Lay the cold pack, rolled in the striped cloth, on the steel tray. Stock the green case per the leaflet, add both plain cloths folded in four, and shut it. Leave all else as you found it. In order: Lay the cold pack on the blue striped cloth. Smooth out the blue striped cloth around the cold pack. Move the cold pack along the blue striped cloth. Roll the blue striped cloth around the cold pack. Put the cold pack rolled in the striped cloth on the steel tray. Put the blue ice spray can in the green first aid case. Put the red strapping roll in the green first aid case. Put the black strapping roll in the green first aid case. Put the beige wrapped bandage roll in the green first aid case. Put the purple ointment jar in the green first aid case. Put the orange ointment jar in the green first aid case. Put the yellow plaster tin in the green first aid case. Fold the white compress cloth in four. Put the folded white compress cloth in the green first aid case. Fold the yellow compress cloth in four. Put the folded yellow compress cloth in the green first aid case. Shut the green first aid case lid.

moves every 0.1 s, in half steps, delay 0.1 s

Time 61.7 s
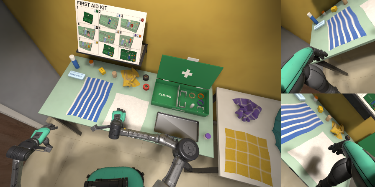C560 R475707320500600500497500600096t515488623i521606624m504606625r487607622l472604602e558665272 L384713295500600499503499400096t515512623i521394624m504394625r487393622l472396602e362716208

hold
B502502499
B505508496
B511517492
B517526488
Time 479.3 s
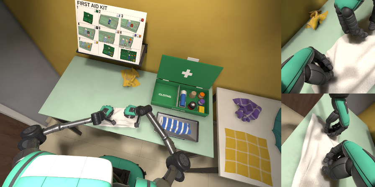C560 R492746340500600500406500534008t515535624i521559626m504558626r488559622l472561610e556696262 L456750344500600500468500405001t516460624i521445624m504444625r487448622l472446609e367697294

R496514499 Ll500501500
R500504500500498500500 Lt500501500r500501500l500501500
R501500502
Lt500502500
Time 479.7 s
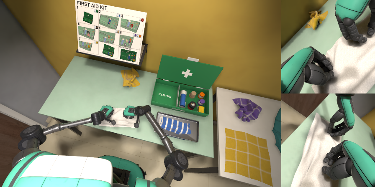C560 R491748340500600500405500531008t515535624i521559626m504558626r488559622l472561610e556697263 L456750344500600500468500405001t515461624i521445625m504444625r487449622l472447609e367697294

R500500500
hold
R500502500
R500504500
R500506500
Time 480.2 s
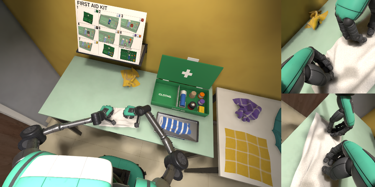C560 R491748340500600500405500532008t515535624i521559626m504558626r488559622l472561610e555697263 L456750344500600500468500405002t515462624i521445625m504444625r487449622l472447609e367697294

hold
R500504500
hold
R500504500
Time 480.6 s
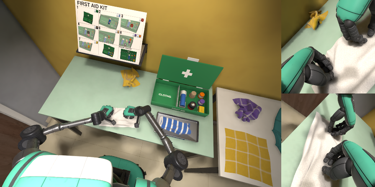C560 R491749340500600500405500532008t515535624i521559626m504558626r488559622l472561610e555697262 L456750344500600500468500405002t515462624i521445625m504444625r487449622l472447609e367697294

hold
hold
hold
R503502501500504500500 L502502506500502500500
R504504505500506500500m500501500 L504502511500506500500
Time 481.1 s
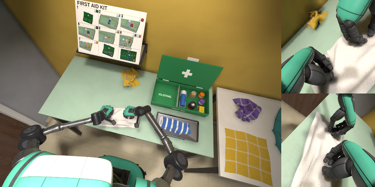C560 R491749340500600500405500533008t515535624i521558626m504558625r488559622l472561610e555697262 L456750344500600500467500406002t515462624i521446625m504444625r487449622l472447609e367697294

R509504508500512500500 L509502520500510500500
R512504511500516500500t499499500 L514502529500514500500
R512504511500518500500 L515502533500518500500
R511504509500520500500 L515502533500520500500
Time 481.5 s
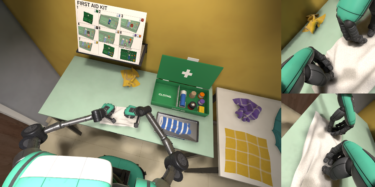C560 R493749342500600500409500542008t515536624i521558626m504559625r488559622l472561610e556697261 L459750349500600500458500409002t515462624i521446625m504444625r487449622l472447609e369696296

R508504504498522501500 L514502531500520500500
R507504502498522501500 L514502531500520500500
R507504502500522500500 L516502529500522500500
R507504502500522500500 L515502527500522500500
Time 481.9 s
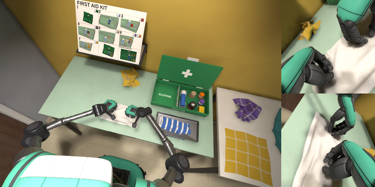C560 R494749343500600500417500556008t515536624i521558625m504559625r488559622l472561610e558698259 L462750356500600500445500417002t515462624i521446625m504444625r487449622l472447609e371695299

R504504501500522500500m500499500 L514502525500522500500
R504504499500522500500 L513502525500522500500
R502504499500522500500t500498501 L514502523499522498500
R502504499499522498500 L513502521499522498500
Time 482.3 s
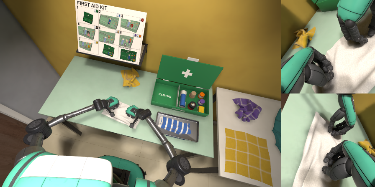C560 R495749343500600500427499568007t514536624i521558625m504558625r488559622l472561610e559699257 L465750361500600500432500427002t515462624i521446625m504444625r487449622l472447609e374693302

R501504497499522498500 L513502519500520500500
R498506494500522500500t500498500 L513502519502520499500m500500501
R498506492498522501500m500501500 L514502517500522500500
R497504490498522501500t501498500 L515502514500522500500
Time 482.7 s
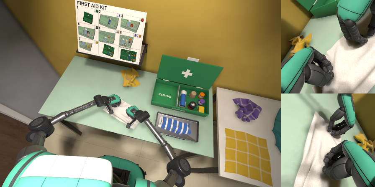C560 R494749342500600500439500579008t514535624i521558626m504558625r488559622l472561610e559700255 L467750364500600500421500439002t515462624i521446625m504445625r487449622l472447609e378692305

R495504491500522500500 L514502512500522500500
R495504491500522500500 L514502512500522500500
R495504491500522500500t502498501 L514504510500522500500
R495504491500524500500 L514502510500522500500
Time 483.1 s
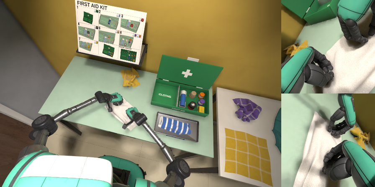C560 R494749340500600501452499588009t514535624i521558626m504559625r488559622l472561610e558702253 L471750367500600500412500452002t515463624i521446625m504446625r487449622l472447609e382691307

R493504492498522501500 L513502508500522500500
R493506492497522499500t502499500 L515504508500522500500
R492504490499522498500 L515504508500522500500
R492504488500522500500 L516502505500522500500
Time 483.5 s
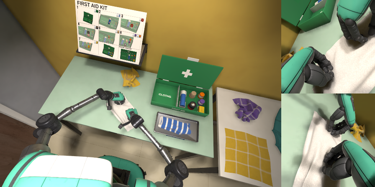C560 R492749339500600500467500594009t515535624i521558626m504559625r488559622l472561610e556705251 L474750368500600500406500467002t515463624i521446625m504446625r487449622l472447609e387691309

R492504488500522500500 L516502503500520500500
R491504490500522500500 L516504503500520500500
R491506490498522501500 L516502503500522500500
R490506489498522501500t500499501 L515502499500522500500
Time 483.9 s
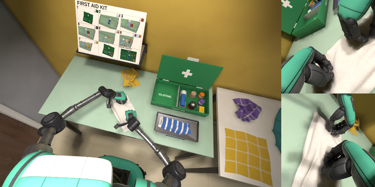C560 R490749337500600501483499598008t516535624i521558626m504559625r488559622l472561610e553708250 L477750369500600500402500482002t516463624i521446625m504446625r487449622l472447609e393690311

R490504489497522499500 L516502497500522500500
R490504489499522498500 L516504497501522502500
R488506489500524500500 L515502495501522502500
R489506491500524500500 L515502493500522500500
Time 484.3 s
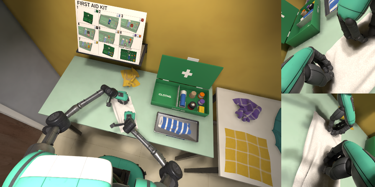C560 R488749335500600501499499600008t515536624i521558626m504559625r488559622l472561610e549711250 L480750369500600500400500499002t516463624i521446625m504446625r487449622l472447609e399690312

R488504489498522501500 L515504493498522501500
R486504490497522499500 L513504496498522501500
R486506488499522498500 L515502493500522500500
R486504488500522500500t501498500 L514502491501522502500
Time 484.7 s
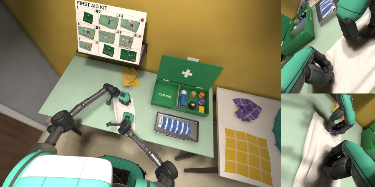C560 R486749333500600501515499599008t515536625i521558626m504559625r488559622l472561610e544714250 L483750367501600500401501515002t516463624i521446625m504446625r487449622l472447609e406689313

R484506484498522501500 L513504489501522502500
R484506482498522501500t501497500 L512504486500522500500
R482504477499522498500 L508502479500520500500
R481504473499522498500 L504502473498520501500
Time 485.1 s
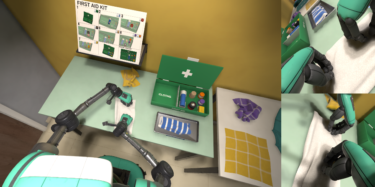C560 R482749329500600501531499595009t515535624i521559626m504559625r488559622l472561610e539717250 L486750364501600500405500530002t516463624i521446625m504446625r487449622l472447609e410688313

R484504478498516501500t500498501 L503504476499516503500
R489504485498510501500i501500499m500499500 L503504482501510502500
R495504491t500499501
hold
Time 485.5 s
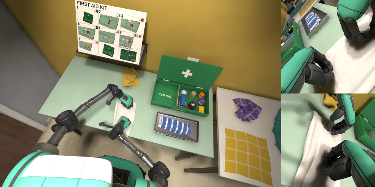C560 R480749326500600501539500592008t515535624i522558625m504558625r488559622l472561610e536718250 L486750361500600500408500538002t516463624i521446625m504446625r487449622l472447609e410688312

L499504498498500501500
Ri499500501
hold
R498504492 L496502495
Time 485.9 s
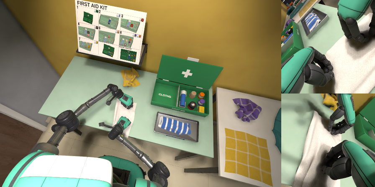C560 R480749326500600500539500592007t515536625i521559625m504558625r488559622l472561610e536718250 L486750361500600500408500538002t515463624i521446625m504446625r487449622l472447609e411688312

R496504487 L494502487
R495504485m500501500 L493504485
R494504483t499497500 L492504484
R494504483 L494504483
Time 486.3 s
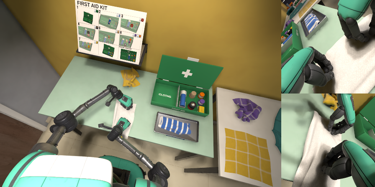C560 R479749323500600500539500592008t515536624i521558626m504559625r488559622l472561610e536719248 L485750358500600500408500538002t516463624i521445625m504445625r487449622l472447609e407690312

R494504483 L493504485
R495504485 L493504485
R495504485 L492504484
R494504483 L492504484
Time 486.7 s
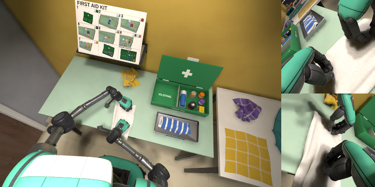C560 R478749320500600500539500592009t515534624i521558626m504559625r488559622l472561610e536720247 L484750355500600500408500538002t515463624i521445625m504445625r487449622l472447609e403691311

R494504483 L493504485
L495504491
Ri501500499
Rt500499501
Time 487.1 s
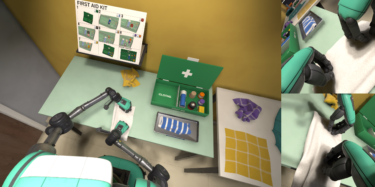C560 R477749318500600500539500592008t515535624i522558625m504559625r488559622l472561610e536720246 L483750353500600500408500538002t516463624i521445625m504445625r487449622l472447609e401692311

hold
Rt501500500i500501500r500498500l500498500
Rt501503499i499499500m500499500r500495500l500495500
R502498499t500497500i499504501m500504501r499501501l499501501 L497496499500498500500t499506501i500493501m500493501r500494501l499494502
R502490499t500485501i500515502m500513501r500511501l499512501 L494488500500496500500t499517501i500482501m500484501r499483501l498485503
R504474499t500476500i500519501m500517500r500524500l498523500 L487472500500492500500t500525501i500476501m500480500r500471501l499475501
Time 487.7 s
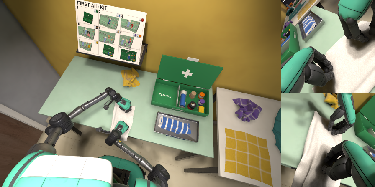C560 R477749318500600500539500592010t515535624i521560625m504560626r487557622l472559610e536720246 L483749353500600500407500538009t515465624i521441625m504442626r487446622l471443610e400692311

R505460496500496500500t500479500i500519500m500519500r501519500l500518500 L483458499501488502500t500521500i500482500m500479500r501478500l501475499
R508460498504492499500i500512499m500513499l501513499 L481456500499482498500i500488499m500486499r501488499
R511468496508488498500r500507499l502508499 L479462501498478494500r500493498l502492498
R516474497510484497500 L475468500499476490500r500495499l501497499
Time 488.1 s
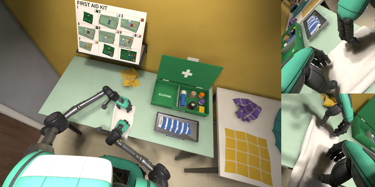C560 R479742318500600502535498594054t515512625i521582626m504581625r488579622l471581610e538719246 L480741353501600500404501528054t515488625i521419625m504419625r488421622l472416610e391691310

R520476496511482496500m500501500 L472470499499474490500i500499500m500499500
R526478496513482496500r500502500 L472474497498472488500
R530482496514482498500 L472476497498472488500
R535486499514482498500e559474474 L469480495498472488500
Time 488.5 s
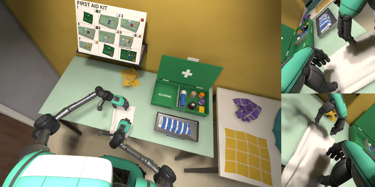C560 R483737317502600510524490597057t515511624i521583625m504583625r488583621l472586610e545717244 L475736352508600500401508511057t515489625i521417625m504417625r488417622l472414609e382691307

R538490500514482498500 L469484495498474488500
R532494500510486497500 L476490497499480490500e458492480
R521498499506492498500 L483494499498486494500e473492488
R510498499
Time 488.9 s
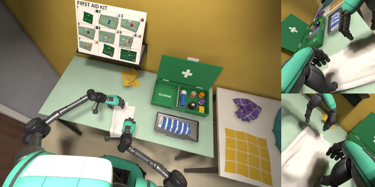C560 R490735318503598519511480597057t515511625i521583625m504583625r488584622l472586610e557710237 L469732352517599502402517491057t515489625i521417625m504417625r488416622l472414609e370690301

hold
L500500500
hold
R500500500 B499500500
B492500500
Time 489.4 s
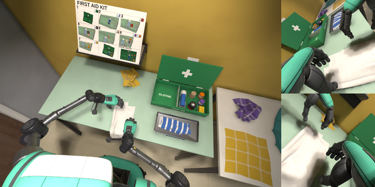C560 R491735318502598520510480597057t515511625i521583625m504583625r488584622l472586610e558710237 L468732352517599501402517489057t515489625i521417625m504417625r488416622l472414609e369691301

B478501500
B463502501
B452502501
B449502501
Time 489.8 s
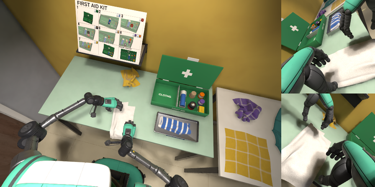C560 R488735308502598520510480598057t515511625i521583625m504583625r488584622l472586610e554710224 L465733342517599501402517489057t515489625i521417625m504417625r488416622l472414609e365691287

B452502501
B462502501
B477501500
hold
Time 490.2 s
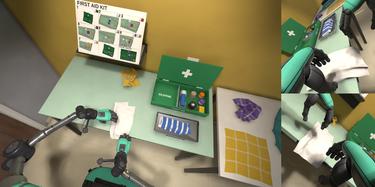C560 R482734288503598521510479597057t515511625i521583625m504583625r488584622l472586610e549710209 L459731322517599502402517489057t515489625i521417625m504417625r488416622l472414609e361691272

hold
hold
hold
hold
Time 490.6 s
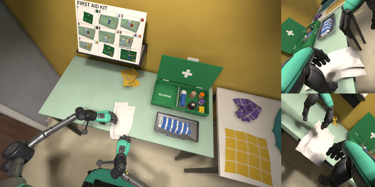C560 R482735289502598520510480597057t515511625i521583625m504583625r488584622l472586610e549710208 L459732323517599501402517489057t515489625i521417625m504417625r488416622l472414609e361691272

hold
hold
hold
R504500499502500499500t500495500i500505500m500505500r500505500l500505499 L498500501500496500500t500504500i500496500m500496500r500496500l501499501
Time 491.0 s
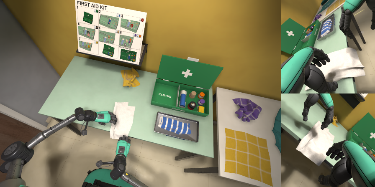C560 R482735288502598520510480597057t515511625i521583625m504583625r488584622l472586610e549710208 L459732322517599501402517489057t515489625i521417625m504417625r488416622l472414609e361691271

R507500496506498500500t500489500i500510500m500511500r500510500l500508498 L495498497502490499500
R513500494513498500500t500490500l500507498 L492498494501480497500t500503500i500497500r500497500l500498500
R516502491516498499500l500504499 L489500493501472497500l500498499
R518504490516496499500i500502500r500502500l500502499 L487500492501468497500
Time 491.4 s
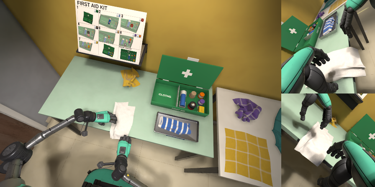C560 R484735288503596526509474596076t515501625i521592625m504593625r488593622l472593608e552708204 L458732322518598504404518479064t515493625i521414625m504413625r488413622l473413610e357690269

R520504491519496500500 L486500490503468495500l499497499
R518504492519496500500 L488500489503470495500l499496499
R516506491519496500500 L487500487501470497500
R516508492519496500500 L487500487501468497500
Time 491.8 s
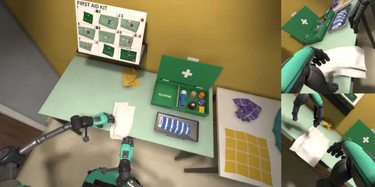C560 R488736287502592539506461592078t515500625i521593625m504594625r488594622l473591608e558705196 L455732320519598509412521458064t515493625i521414625m504413625r488413622l473412610e351690264

R515508493518496498500 L491502486503468497500l500499500
R513508494518496498500 L491502484503468497500l500501500
R510508492519496500500 L491500484501468497500
R509508495519498500500 L492500482501468497500
